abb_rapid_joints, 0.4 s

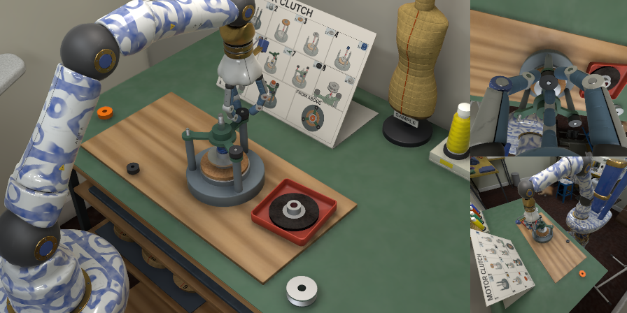R joints -5 32 -8 73 5 75 106, 588 1 956, 0 0 -100, -32 -95 0, 28, tips 0 -22 147, 21 6 147, -18 13 147. Torso joints 426. Base. Camera -227 -881 1872, 50 56 -66, 71 -70 -5
MoveAbsJ [-5.3,31.6,-8.3,73.5,4.7,75.3,105.5], vmax, fine, tool0;
g_MoveTo 28.3;
Set_thumb [0.0,-22.0,147.2];
Set_index [21.3,5.9,146.7];
Set_middle [-18.0,13.0,146.6];
Set_torso [426.4];
Set_base [0.0,0.0,0.0];

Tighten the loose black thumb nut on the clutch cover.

MoveAbsJ [-5.4,31.4,-8.3,73.5,4.7,75.5,105.6], vmax, fine, tool0;
g_MoveTo 38.9;
Set_thumb [0.0,-28.0,147.1];
Set_index [24.4,12.4,146.7];
Set_middle [-23.2,14.2,146.6];
Set_base [-0.2,0.0,0.0];
